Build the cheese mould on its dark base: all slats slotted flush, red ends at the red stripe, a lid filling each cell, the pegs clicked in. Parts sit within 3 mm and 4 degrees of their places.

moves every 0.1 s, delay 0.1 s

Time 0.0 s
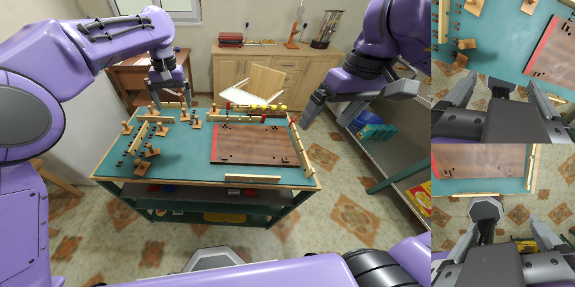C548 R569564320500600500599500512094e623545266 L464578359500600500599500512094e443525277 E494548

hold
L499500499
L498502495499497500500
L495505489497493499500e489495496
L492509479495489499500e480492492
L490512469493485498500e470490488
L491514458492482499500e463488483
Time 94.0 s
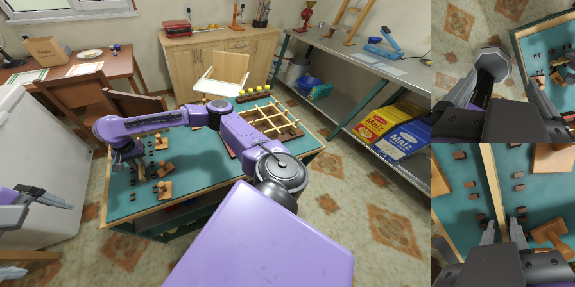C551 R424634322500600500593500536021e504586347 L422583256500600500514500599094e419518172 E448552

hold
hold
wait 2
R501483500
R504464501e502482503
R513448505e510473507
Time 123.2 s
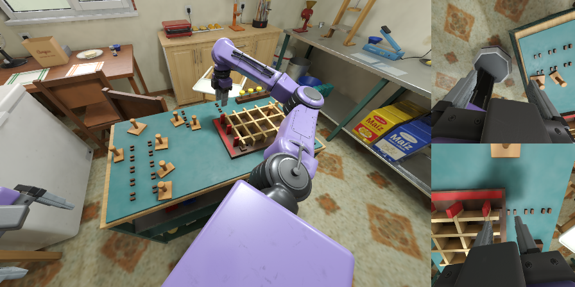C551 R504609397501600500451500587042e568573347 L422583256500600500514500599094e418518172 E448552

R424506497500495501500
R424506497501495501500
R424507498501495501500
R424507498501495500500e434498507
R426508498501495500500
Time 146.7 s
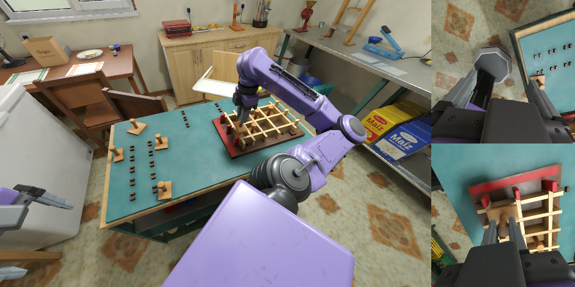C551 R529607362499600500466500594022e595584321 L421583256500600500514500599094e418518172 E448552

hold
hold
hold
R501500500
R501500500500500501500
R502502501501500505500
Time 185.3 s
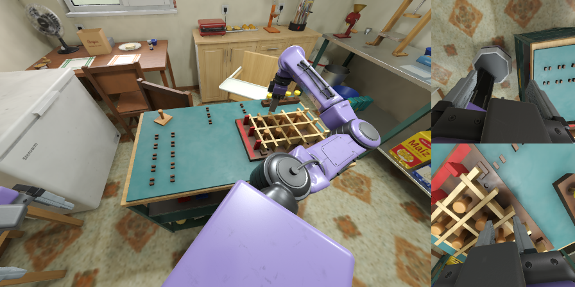C551 R569613392500600500532500595036e599581317 L422582256500600500514500599094e419518172 E448552

hold
B500500503
B500500511
B500500522
B500500535
R498499500 L499500499 B500500546
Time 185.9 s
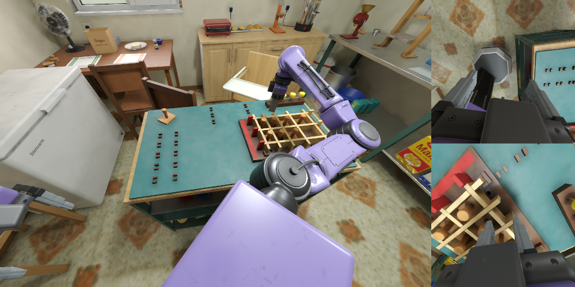C551 R568613392500600500532500595036e598581317 L421582256500600500514500599094e419518172 E448552

B500500557
R498499500 B500500565
R498500500 L499500499 B500500572
B500500577
B500500581
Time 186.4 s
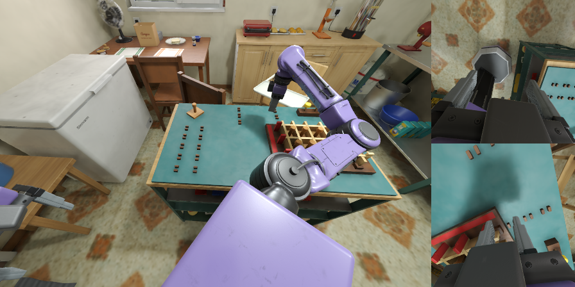C551 R568613392500600500532500595036e598581317 L421582256500600500514500599094e419518172 E448552

L500500499 B500500583
L500500499 B500500583
B500500581
B500500577
B500500571
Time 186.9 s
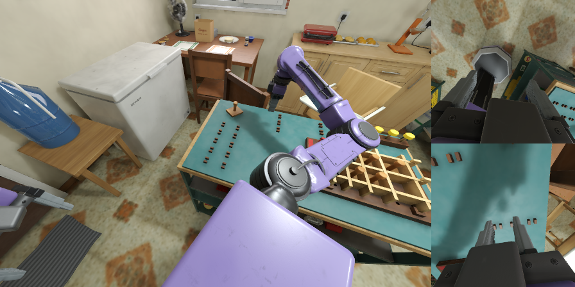C551 R568613392500600500532500595036e601581315 L421582255500600500514500599094e417518175 E448552

B500500563
B500500555
R501500500 B500500545
B500500534
R502500500 L501500501 B500500522
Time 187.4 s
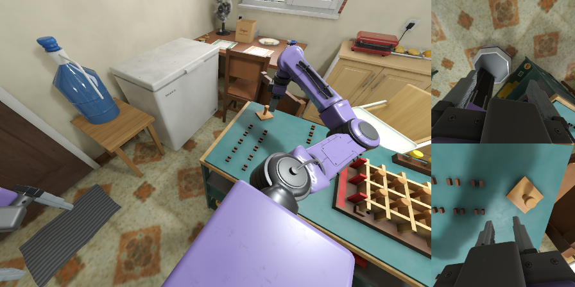C551 R568613392500600500532500595036e599581317 L421583255500600500514500599094e419518172 E448552

hold
R503500499
hold
hold
hold
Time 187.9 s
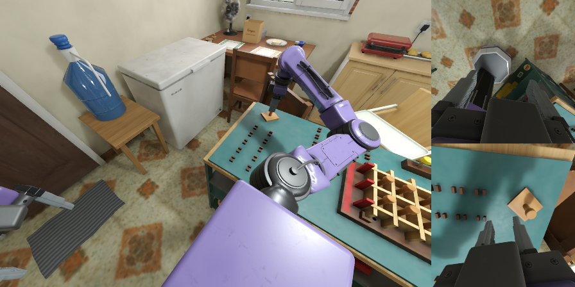C551 R569613392500600500532500595036e599581317 L422582256500600500514500599094e419518172 E448552

R499499500
hold
hold
R508501514500513500506
R516503529500525500500
R522504540500535500500
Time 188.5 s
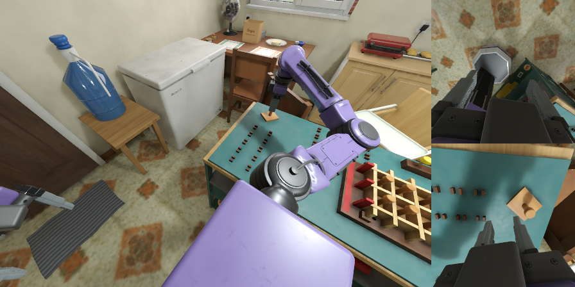C551 R570613395500600500540500591042e598580319 L422583256500600500514500599094e419518173 E448552

R523504542500536500500
R517503531500527500500
R510501518
hold
hold
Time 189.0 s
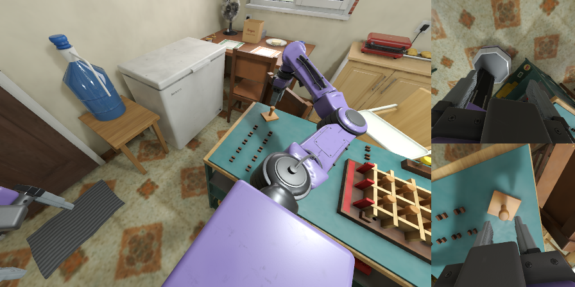C551 R576614406499600500567501574042e593578326 L422583256500600500514500599094e419518172 E448552

hold
hold
R500510500
R500519500
R500530500
R500534500
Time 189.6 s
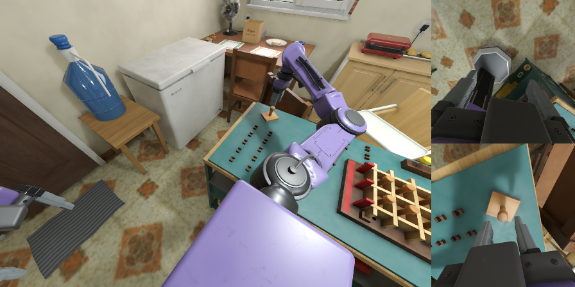C551 R576616406500600500568500573042e593578326 L422583256500600500514500599094e419518172 E448552

R500530500
R500522500
hold
R500505499
hold
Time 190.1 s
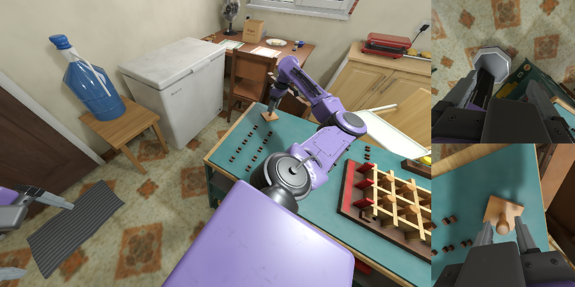C551 R576627406500600500568500573042e594580325 L422582256500600500514500599094e419518172 E448552

R500500500500501500460
R500500500500501500460
R500501500500500500477
hold
hold
R500501500500500500500
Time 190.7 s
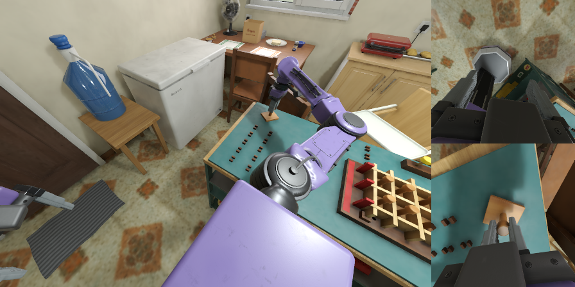C551 R576627406500600500568500573023e594580325 L422583256500600500514500599094e419518172 E448552

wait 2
R499484499
R497467498
R489451491
R480446482500501500500
R469451472
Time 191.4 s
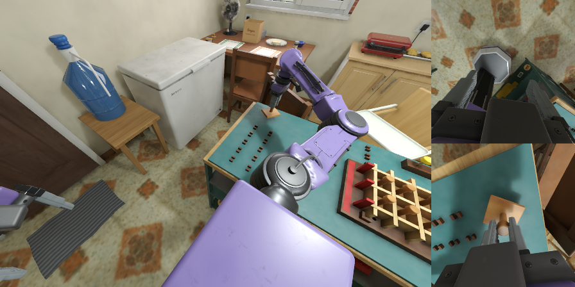C551 R574618405500600500568500573023e594579324 L422582256500600500514500599094e419518172 E448552

R461459465
R454469460500501500500e508491488
R451476457499502500500
R448483454499502500500
R447487453499502500500
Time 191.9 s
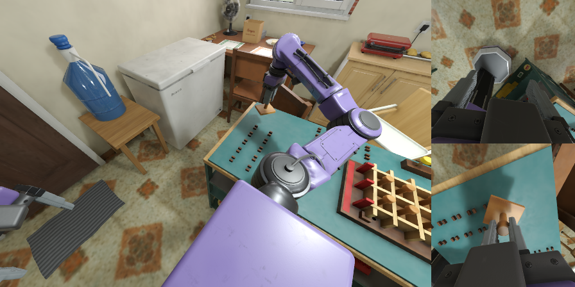C551 R557603390500600501570499572023e597574320 L422583256500600500514500599094e419518172 E448552

R446491452499502500500
R446493452
R446496452499502501500
R446498452499502501500
R446500453
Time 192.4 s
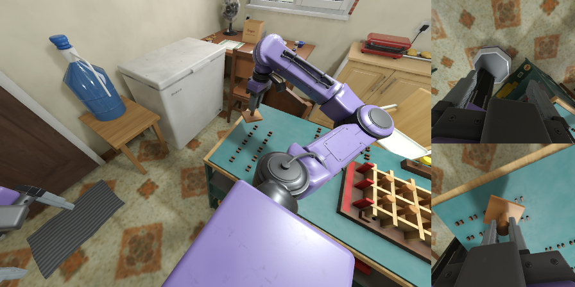C551 R537600372500600501572499570023e598570319 L422583256500600500514500599094e419518172 E448552

R447501454499502500500
R452502458
R459503464
R472502475500501501500
hold
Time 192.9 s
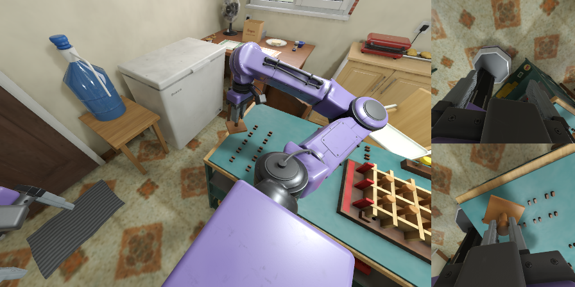C551 R521601357501600501573499569023e595567323 L422583256500600500514500599094e419518172 E448552

R494500494
hold
hold
hold
B500500501
B500500509
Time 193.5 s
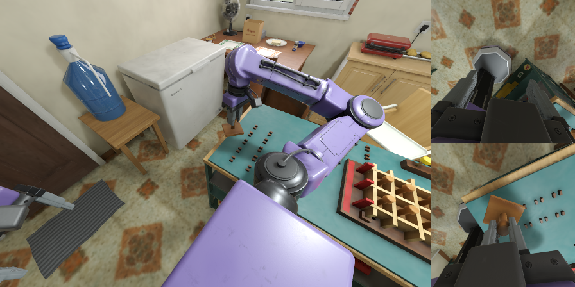C551 R518601355500600501573500568023e594567324 L422583256500600500514500599094e419518172 E448552

B500500519
B500500524
R499500499 B500500516
B496500505
B489500499
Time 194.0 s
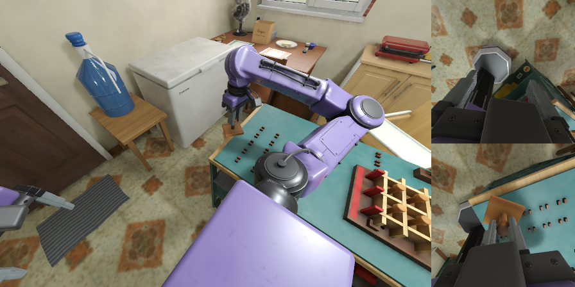C551 R519601355500600501573499568023e594567324 L422583256500600500514500599094e419518172 E448552

B480500498
B471500499
B462500499
B455500499
B448500499
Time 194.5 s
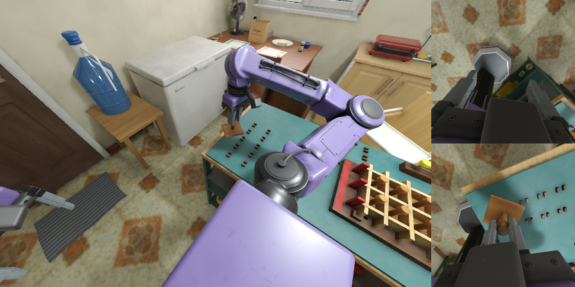C551 R518601355500600501573500568023e594567324 L422583256500600500514500599094e419518172 E448552

B442500499
B436500499
B432500499
B429500499
B427500499
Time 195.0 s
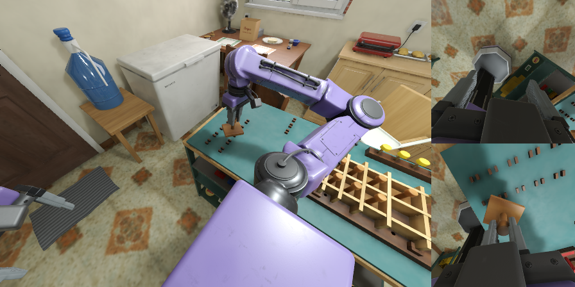C551 R518601355500600501573500568023e594567324 L422583256500600500514500599094e419518172 E448552

B425500499
B425500499
B427500499
B429500499
B432500499
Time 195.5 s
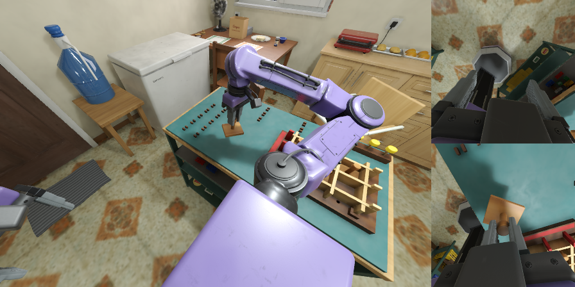C551 R518601355500600501573500568023e593567324 L421583256500600500514500599094e418518173 E448552

B436500499
B442500499
B448500499
B455500499
B462500499
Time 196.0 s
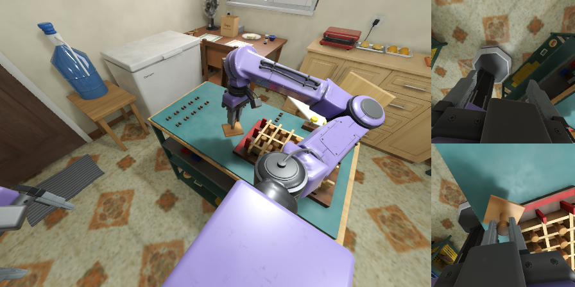C551 R518601355500600501573500568023e591567326 L421583256500600500514500599094e416518174 E448552

B471500499
B479500500
B488500500
B496500498
B501500491
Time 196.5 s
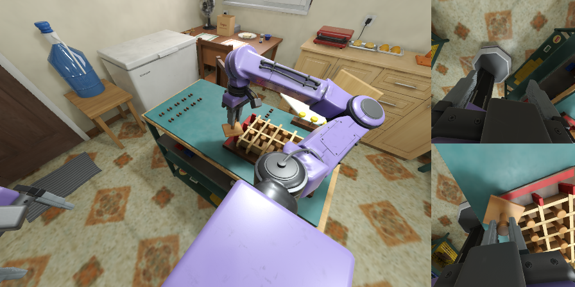C551 R518601355500600501573500568023e593567324 L421583256500600500514500599094e418518173 E448552

B501500480
L500500501 B500500468
R503499500 B500500457
B500500447
B500500438
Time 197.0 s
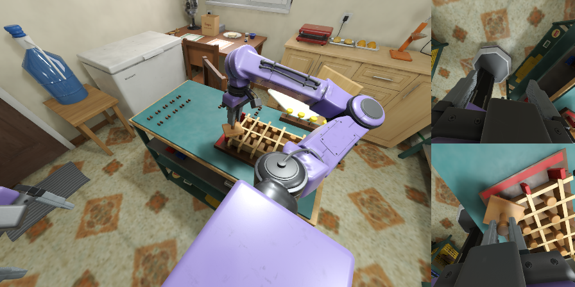C551 R518601355500600501573500568023e594567324 L422583256500600500514500599094e418518173 E448552

R500500500 B500500430
L500500501 B500500424
R502500499 B500500420
B500500418
B500500417
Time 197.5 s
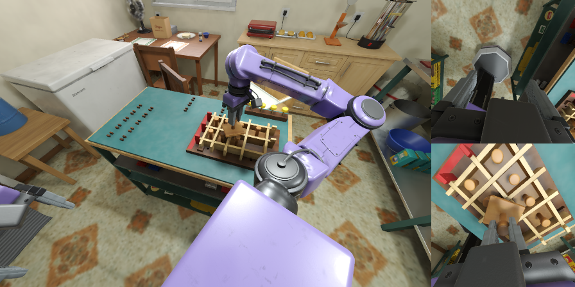C551 R519601355500600501573500568023e594567324 L422583256500600500514500599094e419518173 E448552

B500500417
R500499500500501500500 B500500419
B500500423
B500500429
B500500436
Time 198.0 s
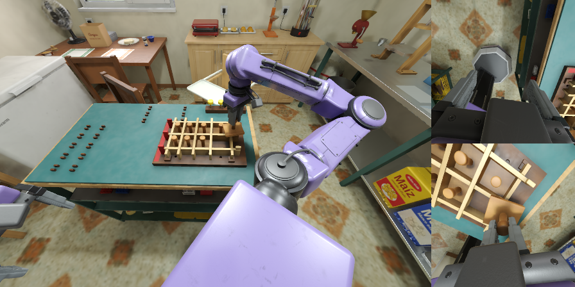C551 R519601355500600501574500568023e592567325 L422583256500600500514500599094e420518170 E448552

R499500499 L500500499 B500500445
B500500455
B500500466
L499500499 B500500477
R498499500500499500500 B500500488
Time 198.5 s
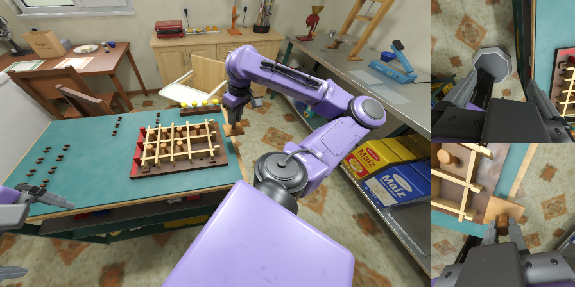C551 R519601355500600501574500568023e594567323 L422583256500600500514500599094e419518173 E448552

L499500498
R498499500
hold
hold
hold
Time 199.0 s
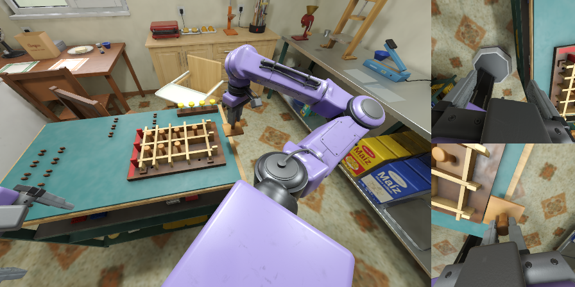C551 R518601355500600501573500568023e594567324 L422583256500600500514500599094e419518172 E448552

R482499494
R462498489500501500500
R442498483
R431500480
R427505478500501501500
R428510478500501501500e432523549 Le500500500
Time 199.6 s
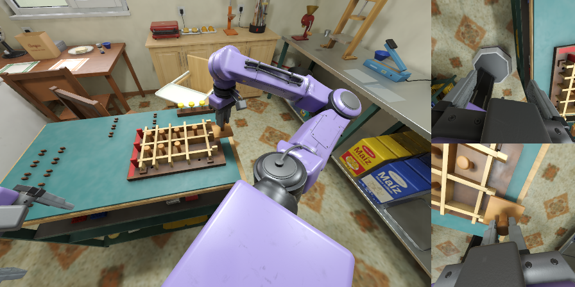C551 R505601351500600501574499568023e584569336 L422583256500600500514500599094e419518172 E448552

R439518481
R452523485500501501500
R470520491
hold
hold
